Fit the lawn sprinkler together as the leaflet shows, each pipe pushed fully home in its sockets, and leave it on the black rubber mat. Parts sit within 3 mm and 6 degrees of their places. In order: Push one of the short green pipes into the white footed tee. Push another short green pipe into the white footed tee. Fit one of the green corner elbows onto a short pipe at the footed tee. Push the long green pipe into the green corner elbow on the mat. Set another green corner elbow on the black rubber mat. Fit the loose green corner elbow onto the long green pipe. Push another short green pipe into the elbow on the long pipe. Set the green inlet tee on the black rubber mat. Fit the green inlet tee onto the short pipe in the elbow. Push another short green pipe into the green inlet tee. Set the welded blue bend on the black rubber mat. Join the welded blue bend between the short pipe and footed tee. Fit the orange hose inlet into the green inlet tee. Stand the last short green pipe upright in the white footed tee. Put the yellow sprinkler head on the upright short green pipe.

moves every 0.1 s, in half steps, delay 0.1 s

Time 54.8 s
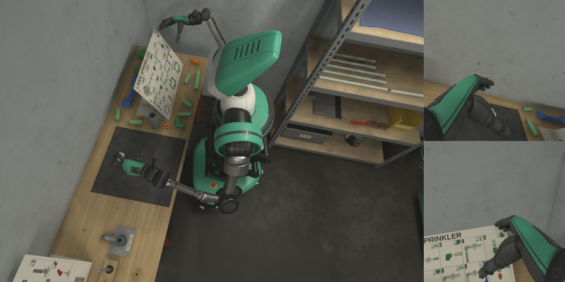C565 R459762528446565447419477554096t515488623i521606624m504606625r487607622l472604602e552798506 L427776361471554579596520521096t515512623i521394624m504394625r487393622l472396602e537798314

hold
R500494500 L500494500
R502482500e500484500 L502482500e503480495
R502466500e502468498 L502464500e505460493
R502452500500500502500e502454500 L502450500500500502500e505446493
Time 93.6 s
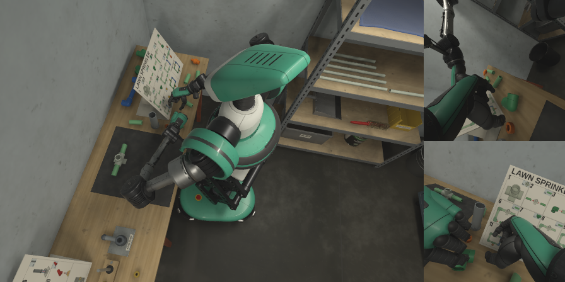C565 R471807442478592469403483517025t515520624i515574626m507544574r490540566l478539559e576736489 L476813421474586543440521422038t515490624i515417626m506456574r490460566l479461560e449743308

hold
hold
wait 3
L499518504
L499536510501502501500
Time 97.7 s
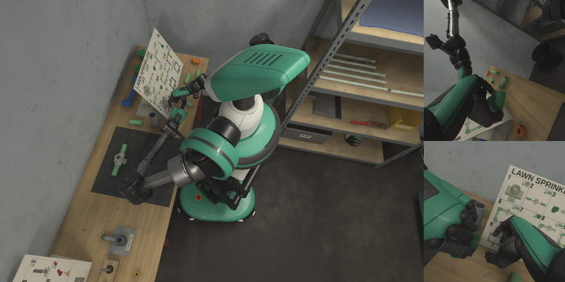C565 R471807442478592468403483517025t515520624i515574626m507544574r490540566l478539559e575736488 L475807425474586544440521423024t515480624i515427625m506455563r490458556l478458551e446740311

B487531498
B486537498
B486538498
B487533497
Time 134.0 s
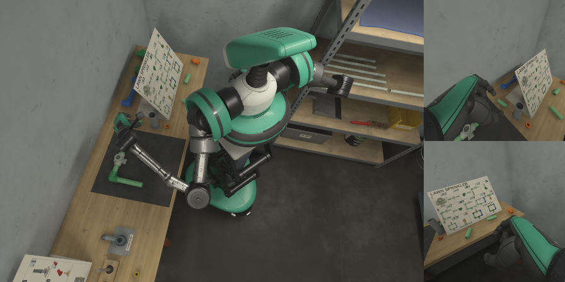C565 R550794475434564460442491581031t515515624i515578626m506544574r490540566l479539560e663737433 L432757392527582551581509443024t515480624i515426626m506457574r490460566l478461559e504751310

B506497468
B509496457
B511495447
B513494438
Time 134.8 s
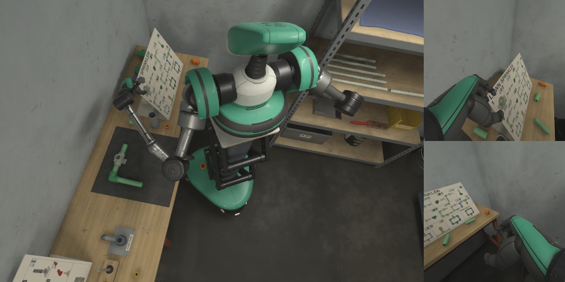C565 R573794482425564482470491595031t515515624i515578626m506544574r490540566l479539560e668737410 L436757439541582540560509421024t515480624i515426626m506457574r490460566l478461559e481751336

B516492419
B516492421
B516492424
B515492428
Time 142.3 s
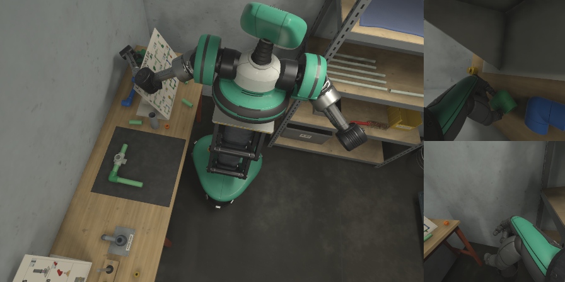C565 R612795478426564519518491598031t515515624i515578626m506544574r490540566l479539560e661737369 L408827523462592510427476436019t515477625i515430626m506457574r490460566l478461560e444747437

Lt501487497i501512497
Lt501489497m500500497r500500497l501500497
Lt501487497i502513497m500500497r500500497
Lm500500497r500500497l500500498
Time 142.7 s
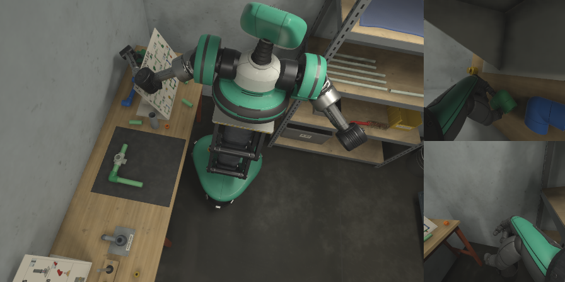C565 R612795478426564519518491598031t515515624i515578626m506544574r490540566l479539560e661737369 L408828523462592510427476436016t515475624i515432625m506457570r490460563l479461556e444747437

Lm500500497r500500497l500500498
hold
L501498502i501513497m500500497r500499497l500499498e484476503
Le472456506
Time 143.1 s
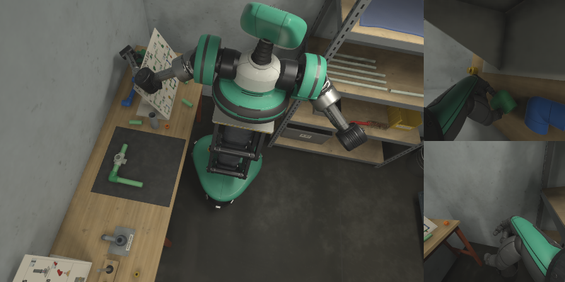C565 R612795478426564519518491598031t515515624i515578626m506544574r490540566l479539560e661737369 L408827523462592510427476436016t515476624i516432625m506457567r490460560l479461554e444747437

Le470448511
L502500499m500499498r499499498l500499499e475450513
Le478450519
L501500502e484456523
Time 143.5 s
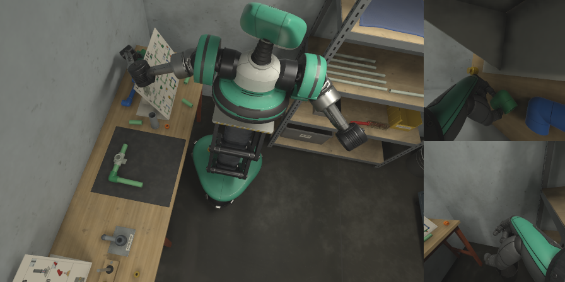C565 R612794478426564519518491598031t515515624i515578626m506544574r490540566l479539560e661737369 L408827523461592510427476436017t515476624i515432625m506456564r490459557l478459552e438737439

Lm500499499r500498499l500499499e487464521
hold
hold
hold
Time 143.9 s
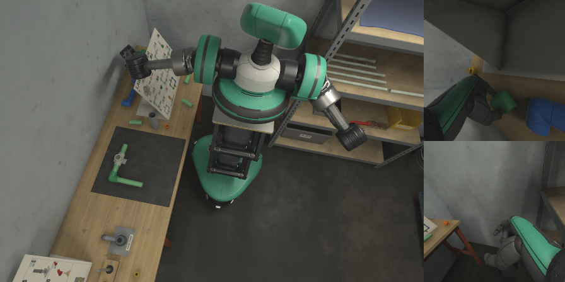C565 R612795478426564519518491598031t515515624i515578626m506544574r490540566l479539560e661737369 L407828523461592510427476436017t515476624i515432625m506455563r490457556l478458551e435730443

hold
L501486508
L501468517
L501444526
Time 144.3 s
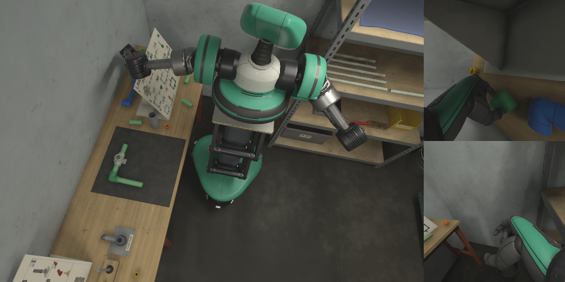C565 R612795478426564519518491598031t515515624i515578626m506544574r490540566l479539560e661737369 L408825524461592510427476436017t515476624i515432625m506455563r490457556l478458551e435729443

L502428528
L504416524499502498500
L504410518e496488476
L501400513e500510465
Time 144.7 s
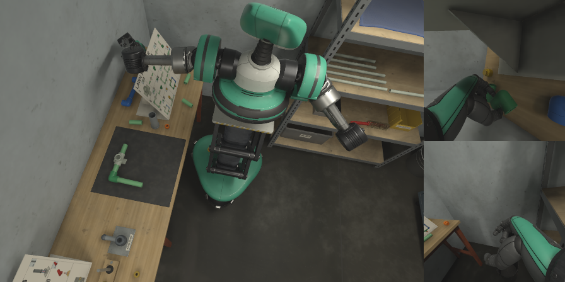C565 R612795478426564519518491598031t515515624i515578626m506544574r490540566l479539560e661737369 L408810529462592510426476437017t515476624i515432625m506455563r490457556l478458551e433721444

L499384507e502522462
L497370503e503516468
L497366499
L503364501
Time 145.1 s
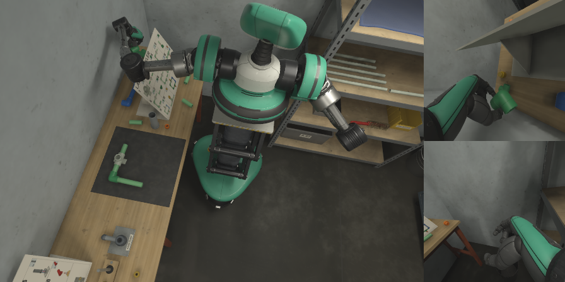C565 R612795478426564519518491598031t515515624i515578626m506544574r490540566l479539560e661737369 L407785530462592510426477436017t515476624i515432625m506455563r490457556l478458551e433724436

L507366501
L521370502
L549384502
L580408501498500501500e498490501
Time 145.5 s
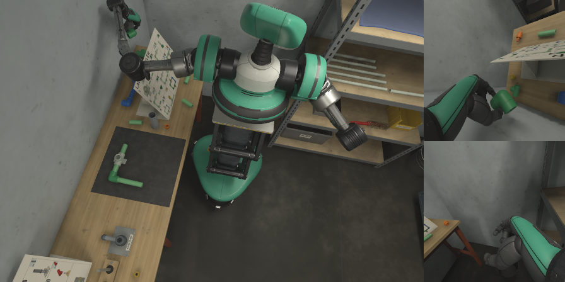C565 R612795478426564519518491598031t515515624i515578626m506544574r490540566l479539560e661737369 L410758530462592510427477436017t515476624i515432625m506455563r490457556l478458551e433723435

L608448502e499496494
L625484501e500500491
L633508499e503512497
L634518501e503514507
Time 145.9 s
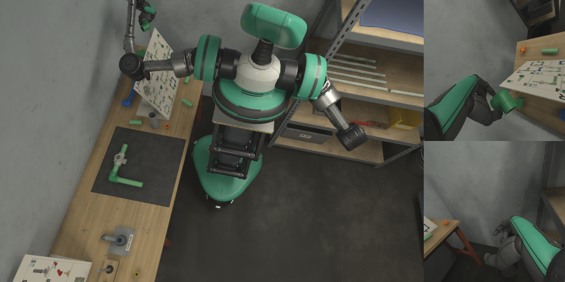C565 R612795478426564519518491598031t515515624i515578626m506544574r490540566l479539560e661737369 L433749531461592510427475436017t515476624i515432625m506455563r490457556l478458551e433722434

L632520502e500504511
L634520501e497486519
L634520501
L632520500
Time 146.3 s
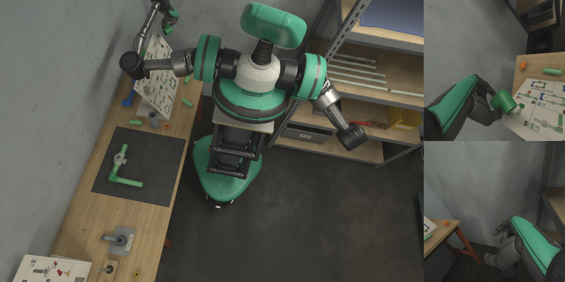C565 R612794478426564519518491598031t515515624i515578626m506544574r490540566l479539560e661737369 L461753531461592510427475436017t515476624i515432625m506455563r490457556l478458551e433722437

L623518500
L609516499
L590514501
L571510501
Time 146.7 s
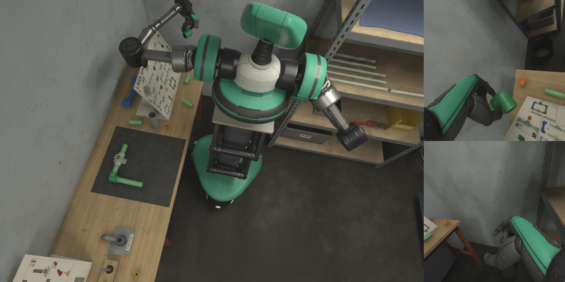C565 R612795478426564519518491598031t515515624i515578626m506544574r490540566l479539560e661737369 L486756531461592510427475436017t515476624i515432625m506455563r490457556l478458551e433714447

L548506500
L530504499
L515502500
hold
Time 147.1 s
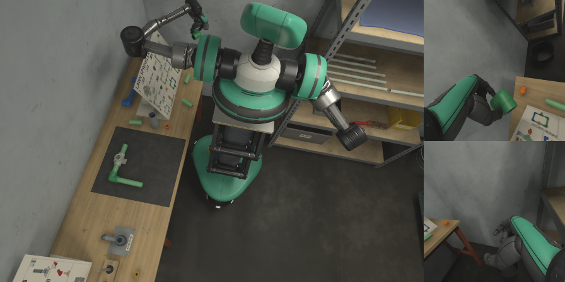C565 R612795478426564519518491598031t515515624i515578626m506544574r490540566l479539560e661737369 L495758531461592510427476436017t515476624i515432625m506455563r490457556l478458551e434707455

hold
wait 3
L498498501
hold
hold
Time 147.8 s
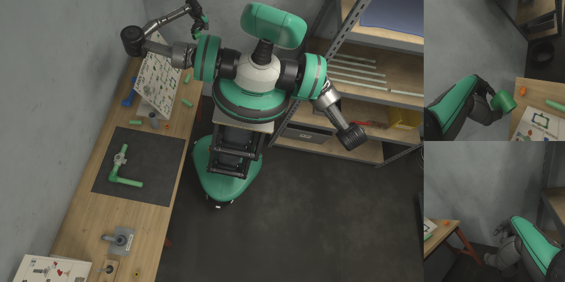C565 R612795478426564519518491598031t515515624i515578626m506544574r490540566l479539560e661737369 L495758531462592510427476436017t515476624i515432625m506455563r490457556l478458551e434707455

hold
B498500506
B494501519
B488501535
L498498496 B483501550
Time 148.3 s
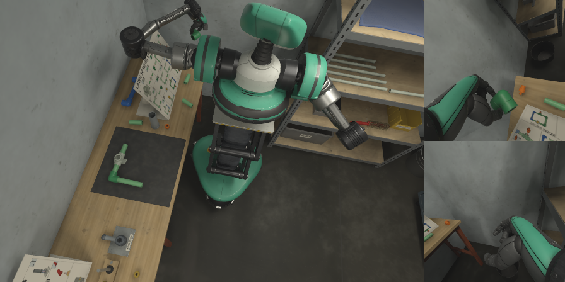C565 R611795479425564518516491598031t515515624i515578626m506544574r490540566l479539560e662737370 L492758529461592509428476435017t515476624i515432625m506455563r490457556l478458551e433707451

B479501561
B477502568
B476502570
B477501568
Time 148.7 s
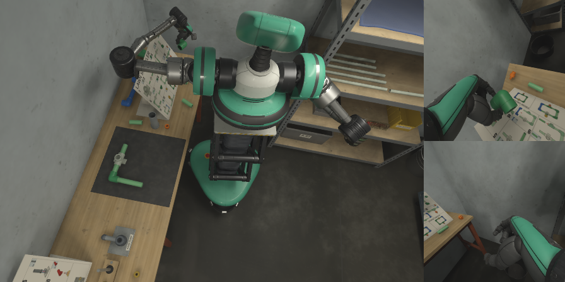C565 R598794478423564505499491600031t515515624i515578626m506544574r490540566l479539560e667737380 L473758508460592502440476424017t515476624i515432625m506455563r490457556l478458551e428707422

B480501560
B484501548
B489501533
L500500504 B495500516
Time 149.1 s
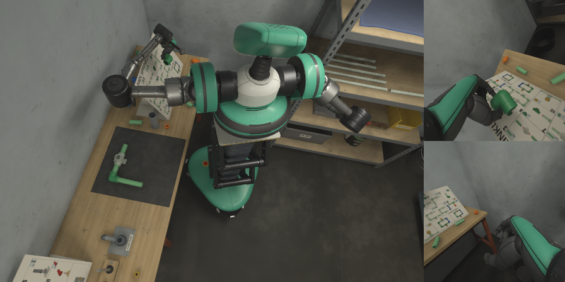C565 R585794476424564491481491598031t515515624i515578626m506544574r490540566l479539560e671737392 L457757483461592496454476414017t515476624i515432625m506455563r490457556l478458551e428707390

B497501510
B495504519
B490507537
B485509552
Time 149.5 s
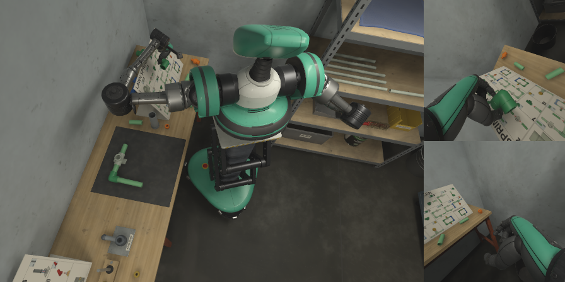C565 R582795476424564487476491597031t515515624i515578626m506544574r490540566l479539560e671737395 L453758477461592493459476412017t515476624i515432625m506455563r490457556l478458551e428707382

B481511562
B479512568
B479512570
B480511566
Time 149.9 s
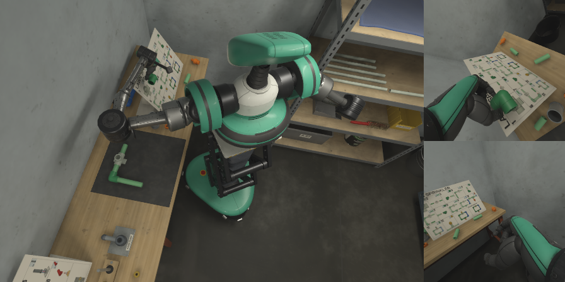C565 R566794470428564475460491591031t515515624i515578626m506544574r490540566l479539560e668737407 L439758449463592487475476406017t515476624i515432625m506455563r490457556l478458551e431707352

B483509558
B487507545
B492505530
B497503514
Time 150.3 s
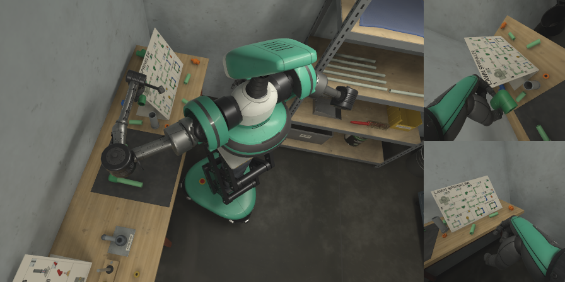C565 R552794463433564463445491583031t515515624i515578626m506544574r490540566l479539560e663737418 L431758420466592481491476403017t515476624i515432625m506455563r490457556l478458551e440707323

B498503511
B496506522
B493511540
B491515554
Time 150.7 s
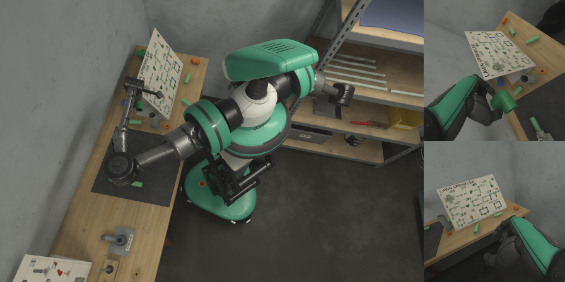C565 R547795461435564459441491580031t515515624i515578626m506544574r490540566l479539560e661737421 L429758413466592478496476403017t515476624i515432625m506455563r490457556l478458551e442707315

B488518564
B487520569
B487520570
B488518566
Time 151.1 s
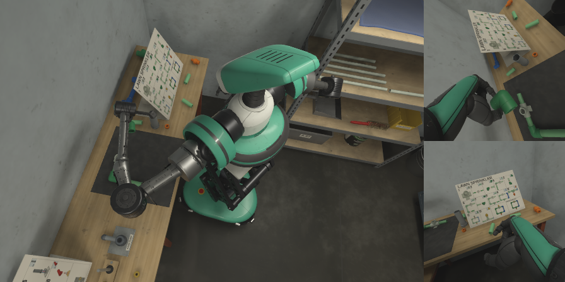C565 R530794450443564448428491568031t515515624i515578626m506544574r490540566l479539560e649737432 L422758381471592473513476404017t515476624i515432625m506455563r490457556l478458551e453707289

B490515558
B492512545
B495508530
B498504514
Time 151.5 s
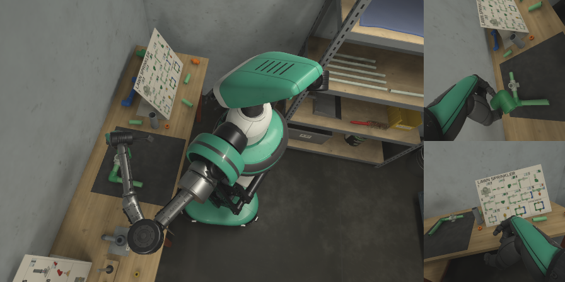C565 R517794438453564439417491555031t515515624i515578626m506544574r490540566l479539560e637737440 L422758351476592469530476407017t515476624i515432625m506455563r490457556l478458551e468707265

B500504511
B501508522
B502514540
B503519555
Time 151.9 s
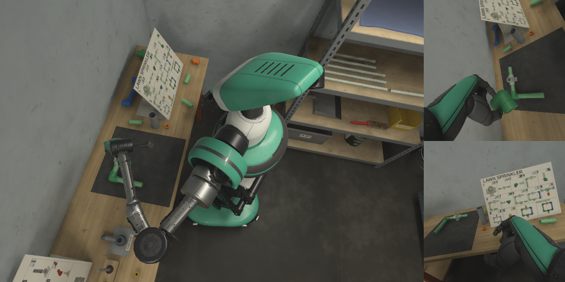C565 R512795435456564437414491551031t515515624i515578626m506544574r490540566l479539560e632737442 L422757344477592467534476409017t515476624i515432625m506455563r490457556l478458551e472707259

B503523564
B503525569
B503525569
B502523565
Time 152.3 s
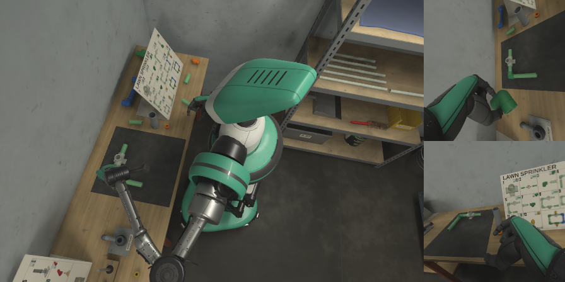C565 R494795419468564430407491535031t515515624i515578626m506544574r490540566l479539560e611737449 L422758313484592464550476417017t515476624i515432625m506455563r490457556l478458551e486707240

B502520556
B502515543
B502509527
hold
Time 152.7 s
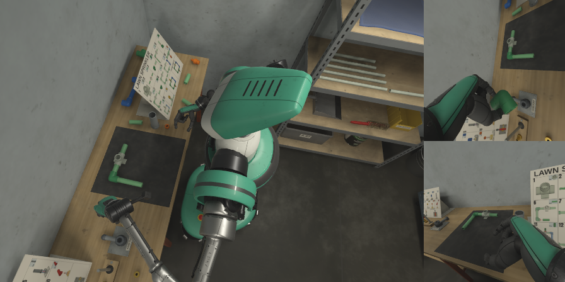C565 R481794403480564426402491519031t515515624i515578626m506544574r490540566l479539560e591737451 L427758286490592462563476426017t515476624i515432625m506455563r490457556l478458551e503707225

hold
hold
hold
hold
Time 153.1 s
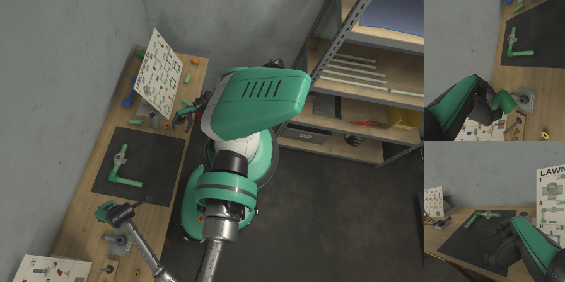C565 R480795401481564425402491517031t515515624i515578626m506544574r490540566l479539560e589737451 L428757284491592461564476427017t515476624i515432625m506455563r490457556l478458551e505707223

hold
hold
hold
hold
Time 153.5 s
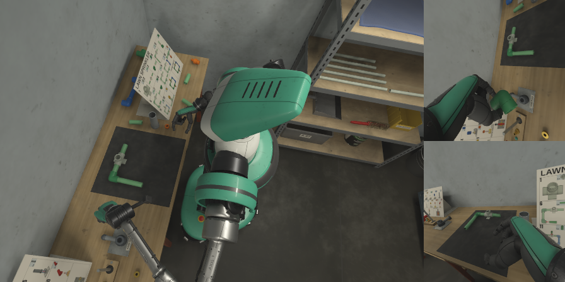C565 R480795401481564426402491517031t515515624i515578626m506544574r490540566l479539560e589737451 L428758283491592462564476427017t515476624i515432625m506455563r490457556l478458551e505707223

hold
hold
hold
hold
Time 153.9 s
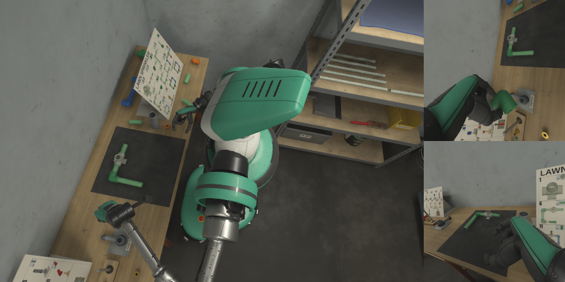C565 R480795401481564426402491517031t515515624i515578626m506544574r490540566l479539560e589737451 L428758284491592461564476427017t515476624i515432625m506455563r490457556l478458551e505707223

hold
hold
L501498497e502504499
Le502504499
L499500498e503502501
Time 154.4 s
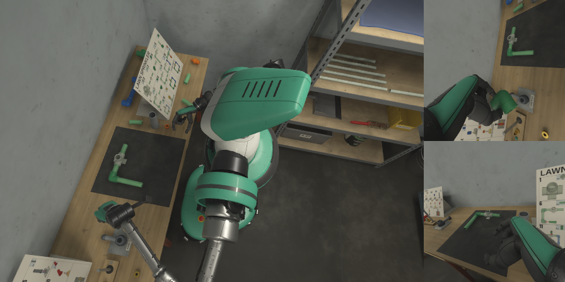C565 R480795401481564426402491517031t515515624i515578626m506544574r490540566l479539560e589737451 L428757283491592461564476427017t515476624i515432625m506455563r490457556l478458551e505707223

Le500500500
Le501502502
L502500499e503504501
Le503504501
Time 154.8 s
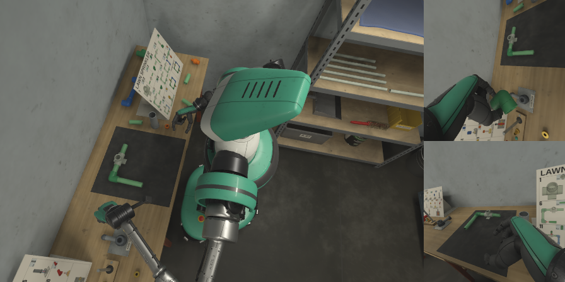C565 R480795401481564426402491517031t515515624i515578626m506544574r490540566l479539560e589737451 L428758283491592461564476427017t515476624i515432625m506455563r490457556l478458551e505707223

Le501502502
Le500500500
Le500500500
Le500500500
Le500500500
